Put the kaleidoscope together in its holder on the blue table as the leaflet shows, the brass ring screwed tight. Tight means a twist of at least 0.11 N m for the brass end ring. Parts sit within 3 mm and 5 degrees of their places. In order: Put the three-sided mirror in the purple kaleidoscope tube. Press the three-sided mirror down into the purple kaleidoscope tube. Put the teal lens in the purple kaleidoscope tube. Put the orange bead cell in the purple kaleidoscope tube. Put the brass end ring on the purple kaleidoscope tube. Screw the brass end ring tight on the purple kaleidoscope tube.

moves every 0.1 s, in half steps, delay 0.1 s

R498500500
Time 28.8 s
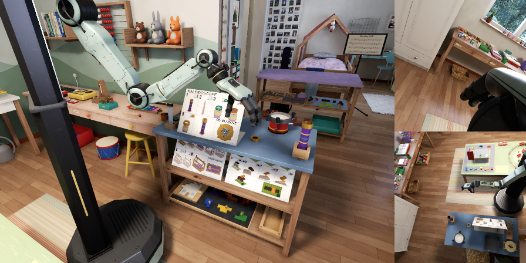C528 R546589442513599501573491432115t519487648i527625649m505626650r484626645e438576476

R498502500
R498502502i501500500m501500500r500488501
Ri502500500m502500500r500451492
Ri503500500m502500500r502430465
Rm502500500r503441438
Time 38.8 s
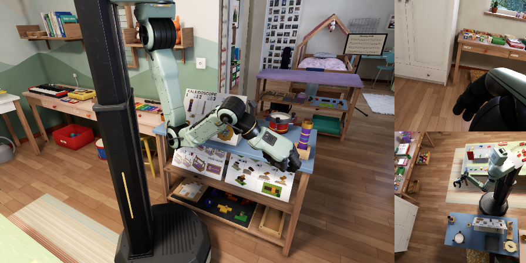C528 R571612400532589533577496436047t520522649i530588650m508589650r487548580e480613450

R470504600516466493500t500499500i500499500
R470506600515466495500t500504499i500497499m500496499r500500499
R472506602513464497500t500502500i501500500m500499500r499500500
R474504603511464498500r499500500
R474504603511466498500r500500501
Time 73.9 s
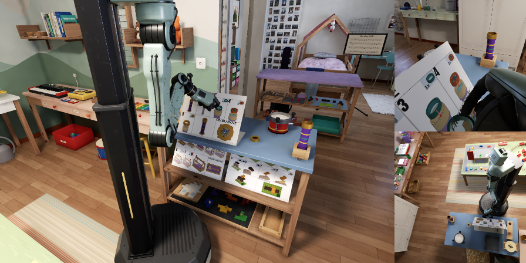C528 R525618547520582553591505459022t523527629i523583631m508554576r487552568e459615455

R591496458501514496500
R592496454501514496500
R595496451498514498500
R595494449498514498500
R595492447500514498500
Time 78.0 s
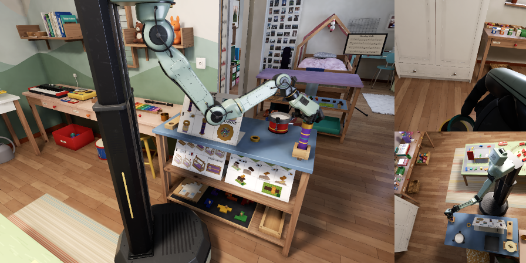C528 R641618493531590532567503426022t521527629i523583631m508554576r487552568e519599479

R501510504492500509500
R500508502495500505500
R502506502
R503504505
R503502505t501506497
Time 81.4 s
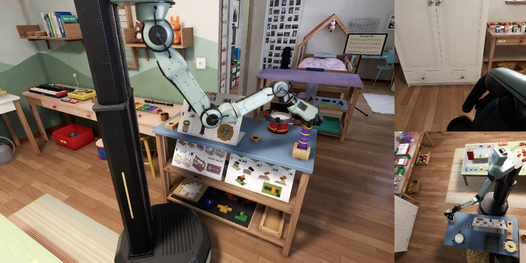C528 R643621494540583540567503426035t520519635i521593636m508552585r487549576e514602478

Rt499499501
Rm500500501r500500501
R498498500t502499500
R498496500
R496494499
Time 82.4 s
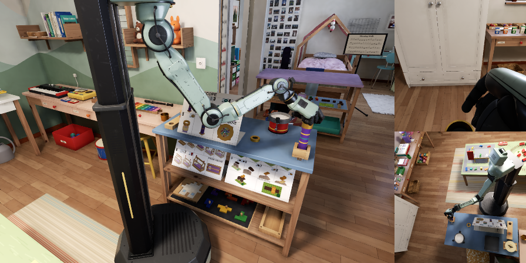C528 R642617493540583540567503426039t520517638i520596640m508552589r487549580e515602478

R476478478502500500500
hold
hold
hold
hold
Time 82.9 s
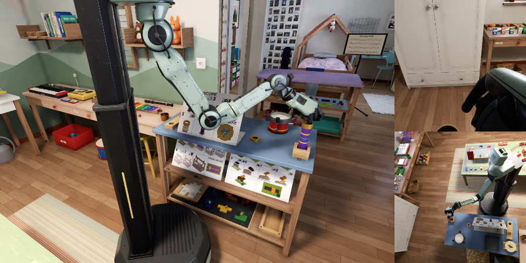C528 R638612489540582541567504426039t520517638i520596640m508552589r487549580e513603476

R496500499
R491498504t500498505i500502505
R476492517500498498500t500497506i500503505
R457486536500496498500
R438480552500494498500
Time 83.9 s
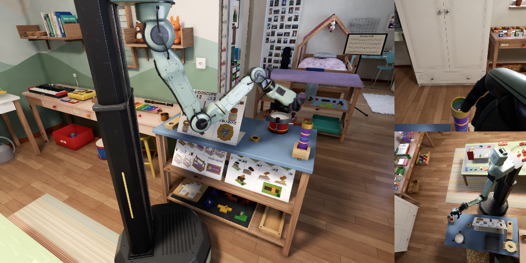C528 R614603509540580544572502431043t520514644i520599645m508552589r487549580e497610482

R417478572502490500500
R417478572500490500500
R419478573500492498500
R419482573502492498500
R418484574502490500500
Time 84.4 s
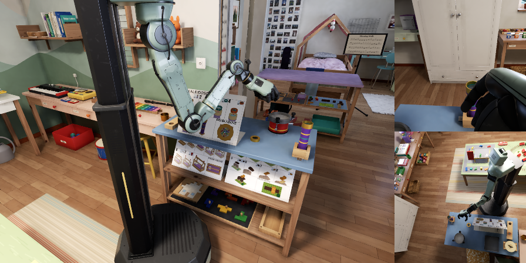C528 R594597527539580547576500435043t520514644i520599645m508552589r487549580e489612485

R418484574502490500500
R418486576500492500500
R420488579500492500500
R422490579502490500500
R422494579502492500500
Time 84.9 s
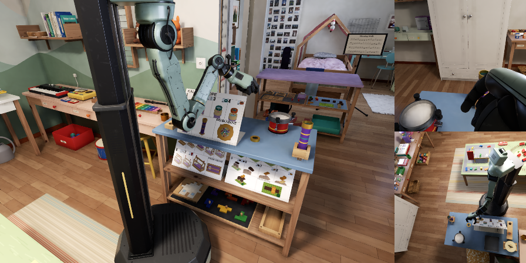C528 R573593547537579550581500441043t520514644i520599645m508552589r487549580e482612490

R422496579500492500500
R421496581500492498500
R421498581500492498500
R421500581500492500500
R422502579500492500500
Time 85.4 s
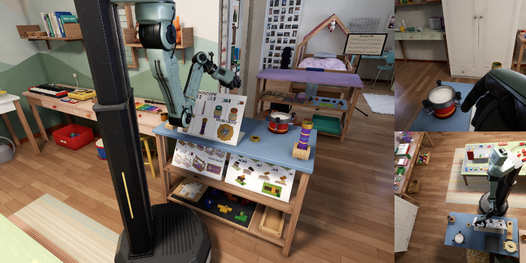C528 R549591571534578552585499447043t520514644i520599645m508552589r487549580e475611500

R422504579500494498500
R422506579500494498500
R422506579498494498500
R420508579498494498500
R420510577500494498500
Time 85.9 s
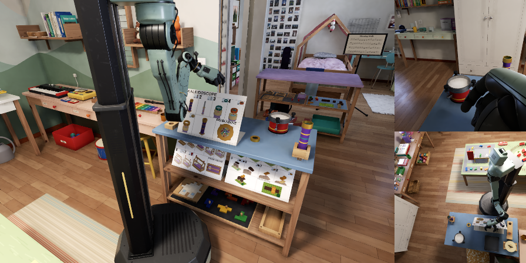C528 R530592591534578553587496450043t520514644i520599645m508552589r487549580e470608509

R420512575498496498500
R419514573498496498500
R417518572498496498500
R417520570
R416524568498498500500
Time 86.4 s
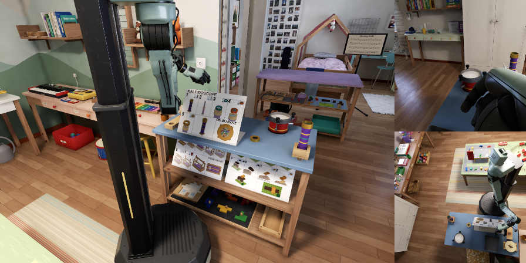C528 R509596612535578553588493453043t520514644i520599645m508552589r487549580e461603520

R415532563496498499500
R414542557
R417550545498500500500
R422562528498500502500
R432572512499502506500
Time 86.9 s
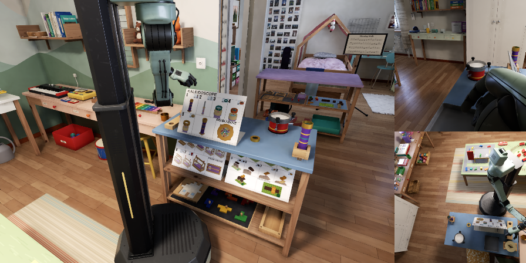C528 R486605628536578551588490453043t520514644i520599645m508552589r487549580e451595531

R445584490500504508500
R455590474500504510500
R466596460499504512500
R475596454500506510500
R484594452500506510500
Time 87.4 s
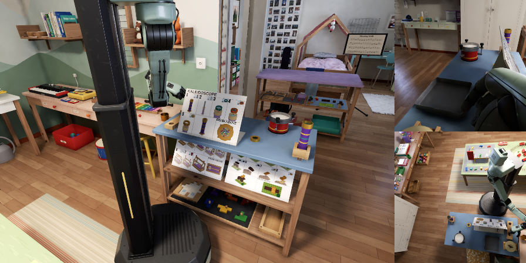C528 R471631623532581549586496449043t520514644i520599645m508552589r487549580e446598525

R490590453500504510500
R496578460500504508500
R500562473501502506500
R501546486
R503530497499500504500
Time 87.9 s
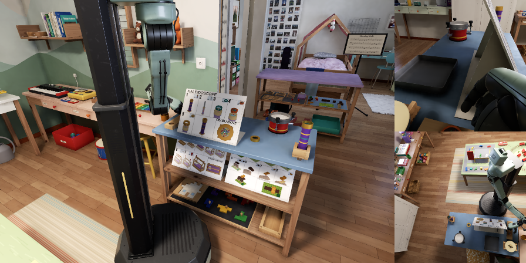C528 R469651614529583548584502446043t520514644i520599645m508552589r487549580e448603518

R502514500
hold
hold
R504510509t500501498i500499498
R512518519t501505491i501495492
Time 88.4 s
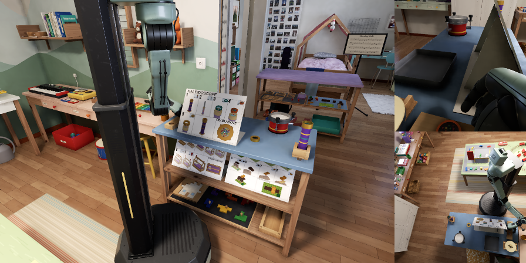C528 R470655613527583548584504446043t520514644i520599645m508552589r487549580e449603517

R514522521t501505491i501495492
R511524517t501504492i501496492
R506522510t501504491i501496492
R501516504t501505494i501496494
R498510500i501495497
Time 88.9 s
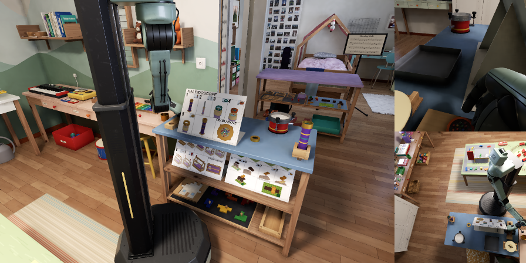C528 R473660618527583548584504446033t521521633i521591634m508552589r487549580e449601522

Rt501503499i501496499
R498504500i500495500
Rt500502500i500495500
Rt500502500i501495500
Rt500505500i501495500
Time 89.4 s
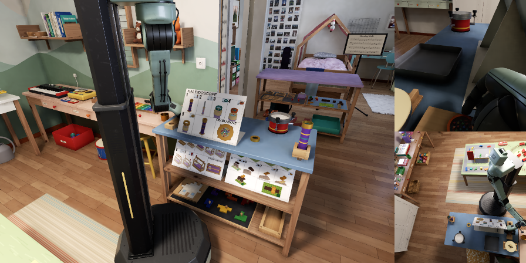C528 R473662618527583548584504446023t522526629i523583630m508552589r487549580e449601522

Rt500501500i500498500
Rt500503499i500498499r500500499
Rt500505498i500495498m500500497r500500497
Rt500508497i501493497m500500496r500500496
Ri501492497
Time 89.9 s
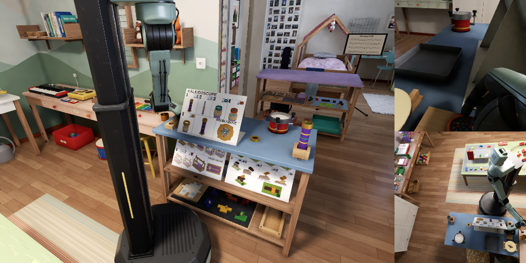C528 R473661618527583548584504446022t522527629i523583631m508552589r487549578e449601522

Ri501491497m500500496r500500497
R498504500t500508497m500500496r500500497
R500504500m500500496r500500497
Rm500500496r500501497
Rm500500496r500501497
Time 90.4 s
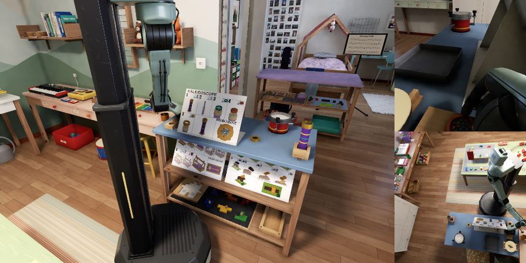C528 R473661618527583548584504446022t522527629i523583631m508553582r487549573e449601522

hold
Rm500501497r500501497
R498498500
R498484500
R498468500m500501499r499501499
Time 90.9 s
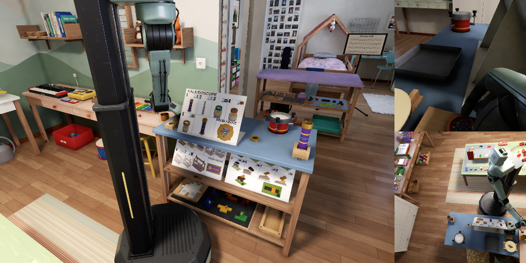C528 R473661618527583548584504446022t522527629i523583631m508554576r487551569e449601522

R498460500
R501456504500502498500
R507448514500504498500
R518442532500508500500
R534440550498516500500
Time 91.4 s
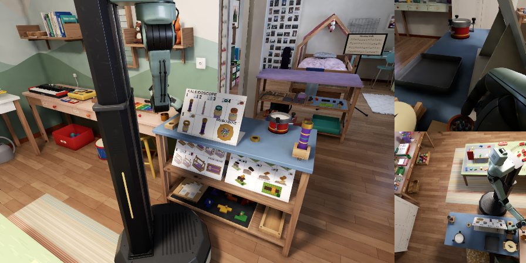C528 R474649619528583548583503445022t522527629i523583631m508554576r486551568e450600523

R550442560498520500500
R565444557500520500500
R577446541500516500500
R586446521500510500500
R590448499502506500500
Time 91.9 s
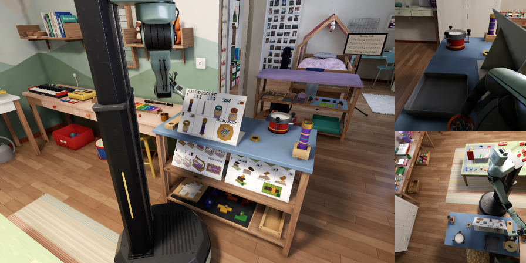C528 R492632634536584541573503432022t522527629i523583631m508554576r486551568e456585543

R590450483
R589454468
R587456457
R584458451500498498500
R581462446498496498500
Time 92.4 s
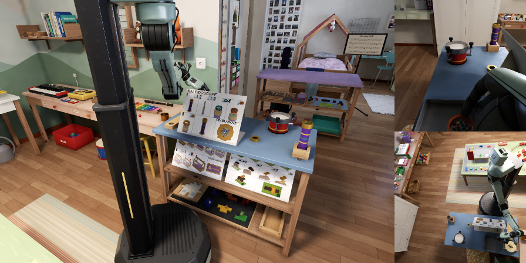C528 R517618626535584542572504431022t522527629i523583631m508554576r486551568e467592536

R580462442
R579462437500498498500
R576464434500496498500
R572466430
R571468427
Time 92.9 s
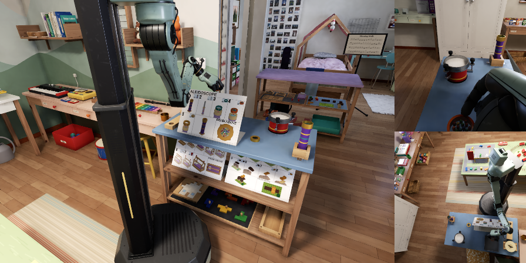C528 R538609611534584543575504434022t522527629i523583631m508554576r486551568e475597528

R571468425500500498500
R570470423
R566474422
R564476420
R563478415
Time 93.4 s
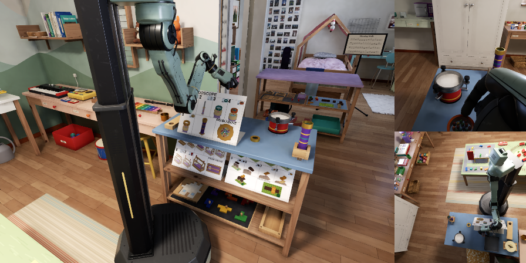C528 R557600591534583544575504434022t522527629i523583631m508554576r486551568e483602518

R561482415
R562486413
R562490413
R560494413500504498500
R560500411
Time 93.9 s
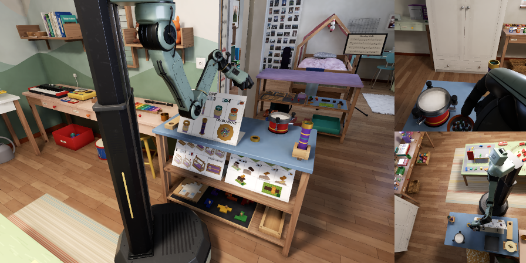C528 R577595565534583544575504434022t522527629i523583631m508554576r486551568e492606505

R561502409
R558506410498502500500
R556510410
R558512410500504498500
R558514410500504498500
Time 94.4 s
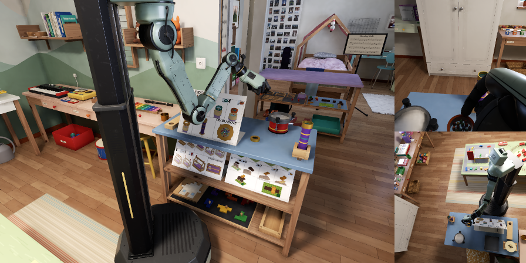C528 R594597540534584543574504433022t522527629i523583631m508554576r486551568e497608494

R556516410
R554518409
R554520409
R556522410500504500500
R556524412
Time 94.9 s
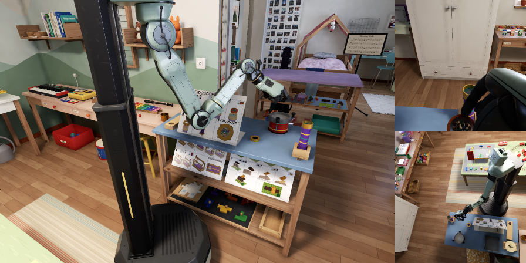C528 R609601518535583543573504432022t522527629i523583631m508554576r486551568e500608485

R556524412498504498500
R555524414
R555526416
R551530425500504498500
R543532442
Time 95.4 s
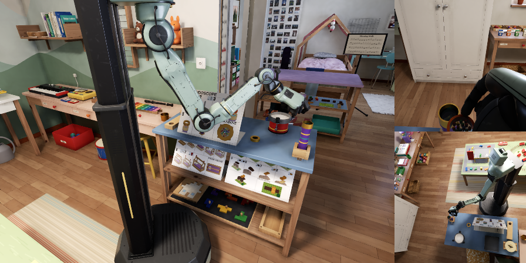C528 R625607494536584542572504431022t522527629i523583631m508554576r486551568e506607477

R533530462
R522526482t499507498i502490496
R511520496
R503510503
hold
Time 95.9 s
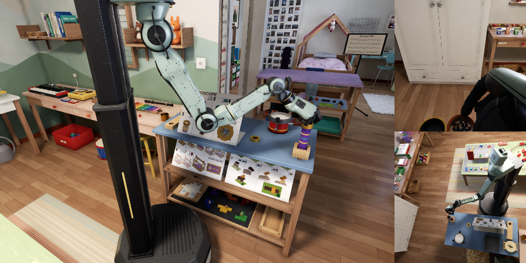C528 R634615484537583542571504430022t522527630i523583631m508554576r486551568e509605473

hold
hold
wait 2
R496498499
hold
hold
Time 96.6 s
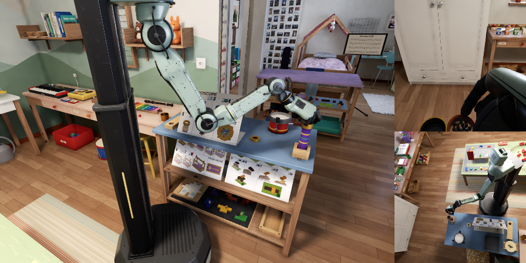C528 R634615485537583541571503430022t521527630i523583631m508554576r486551568e509605473

hold
R510504512495500505500
R523506525492500510500
R532508533491500514500
R533510536489500514500
R525508528489502512500
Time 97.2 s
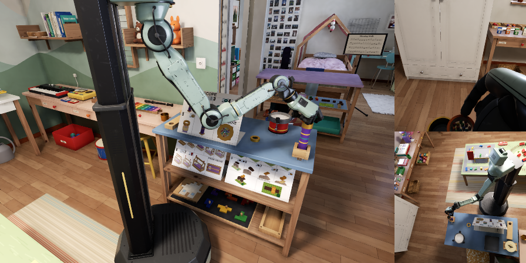C528 R638616489531587537571505430022t521527630i523583631m508554576r486551568e516601476

R515504517494502509500
R506506510494500507500t501508497
R501510504492498507500
R502510502493500505500
R503504503
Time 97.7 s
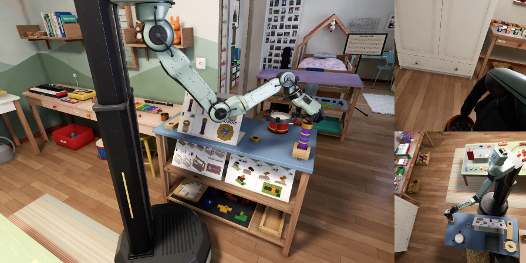C528 R642619494523593530570506429022t522527630i523583631m508554576r486551568e524596481

R503502505
R501502504
R500502502503500497500
R498504500508500493500
R495506497512500490500
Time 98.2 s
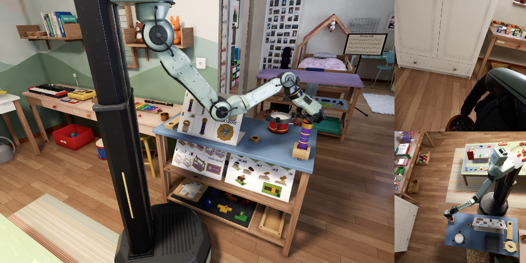C528 R644620495523593529570505429023t522527630i523583631m508554576r486551568e525595481

R493504494516500485500
R493504494516500483500
R493506496516500485500
R495506497508500490500
R497504497
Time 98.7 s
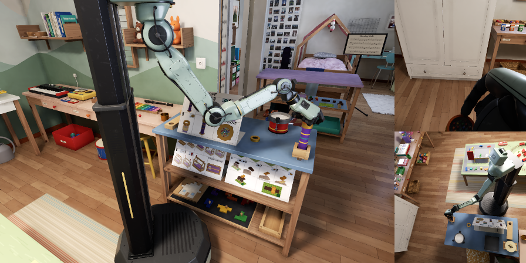C528 R643621494534585541571506429023t522527630i523583631m508554576r486551568e517601478

hold
hold
Rt501506498i501493498
Rt500502499i500498499
Rt500499500i500501500
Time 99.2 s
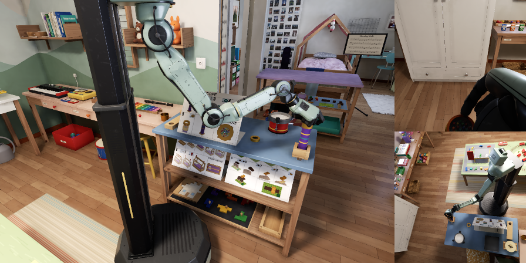C528 R643621494536584542571505429023t522527630i523583631m508554576r486551568e516601477

hold
Rt500498500i500501500
Rt500497500i500504500m500499504r500499504
Rt499494502i499507500m500499507r500499506
Rt495492508i497510506m500500507r501499506
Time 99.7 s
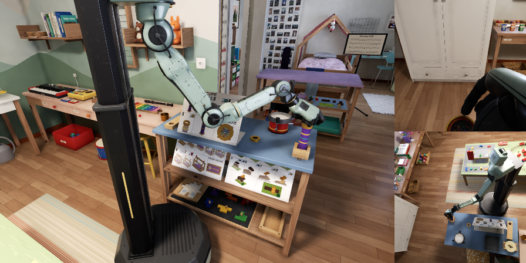C528 R643621494536584542571505429028t522523630i523587631m508553579r486550571e516601477

Rt497494509i497507508m500500507r501499506
Rt497497505i498505507m500499506r501499505
Rt499499502m500499505r500499505
Rm500499503r500499503
R496498499t501499501
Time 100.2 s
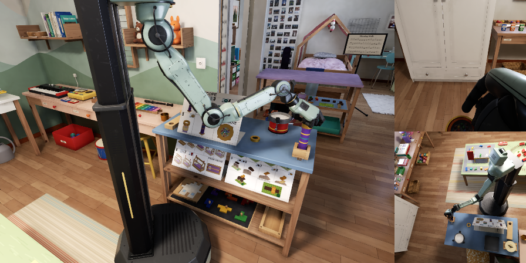C528 R643621494536584542571505429038t518517638i520595640m508553588r487549579e516601477

Rt502499500
R498498500
R498494500
R496488499
R493478496
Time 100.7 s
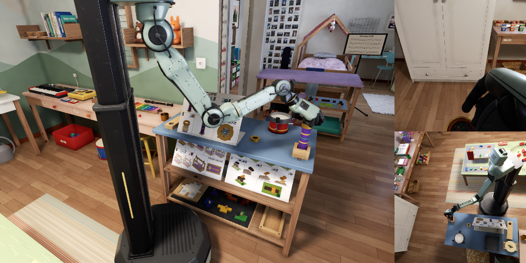C528 R643620494536584542571505429039t520516639i520596640m508552589r487548580e516601477

R488468489
R478466479500500498500
R469468473498500498500
R478482481
R491494492
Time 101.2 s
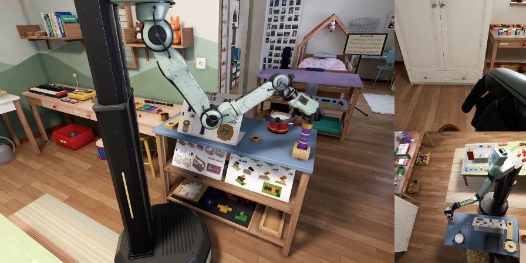C528 R638612489537583541571504429039t520516639i520596640m508552589r487548580e514603475

R498502500
hold
hold
hold
Rt500500501i500501502
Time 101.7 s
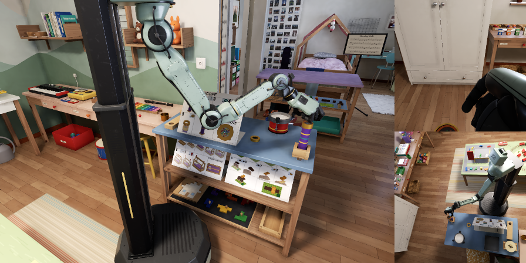C528 R638612489537584541571504429039t520516639i520596640m508552589r487548580e514603475

Rt501494505i499508507
Rt503484509i499519510
Rt499477508i500523507
Rt496480503i501518501
Rt501488500i501509498
Rt500494499
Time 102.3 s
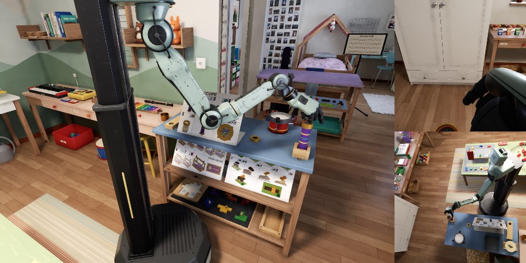C528 R638612489537584541571504429075t519493648i519622649m508552589r487548580e514603475

hold
hold
hold
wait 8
R478494506501494496500t500506501i500501500
R454492515499488494500t500509501i500497500
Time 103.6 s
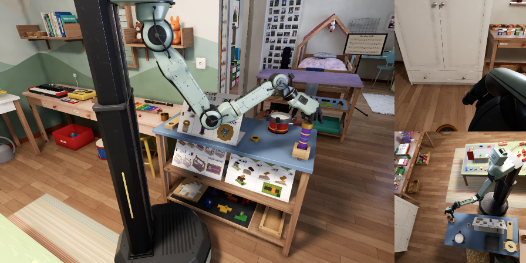C528 R637612489537583541571504430079t519488647i520620650m508552589r487548580e514603475

R431494524497484493500t500511501i500494500
R419502536500478492500t500511500i500491500
R419522542502474492500t500511500i500491500
R425542545501472496500t500505500i500491500
R436560550502472498500t500505500i500496500
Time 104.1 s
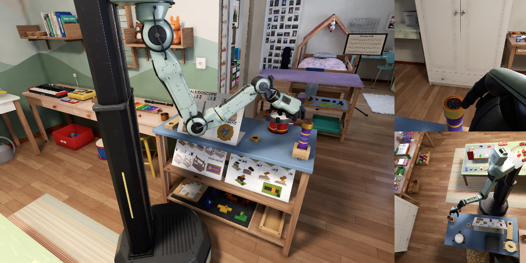C528 R618613498534581547583498444057t520505649i520609650m508552589r487548580e497610474

R444572551504470501500t500501500i500501500
R448576550502470500500t500506500i500498500r500500499
R451578549502470500500t500501500i500499500r499500500
R450580551502472500500t500502500i500499500r499500500
R450578551500472500500t500499500i500499500r500500501
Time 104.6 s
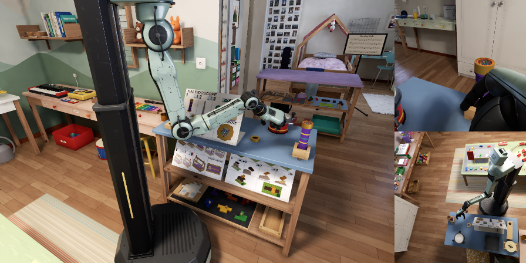C528 R603633513519581556595498469050t520509649i520605650m508552589r486548579e481615473

R450576551500472500500
R455572548500472500500
R463566541500478502500
R474556535500484500500
R484542525
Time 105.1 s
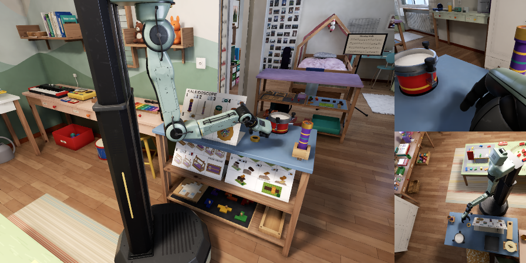C528 R591652526505582558600499493051t520509649i520604650m508552589r487548580e473616472

R492530517500496500500
R496516507
hold
hold
hold
R498508518t500504500i500498500
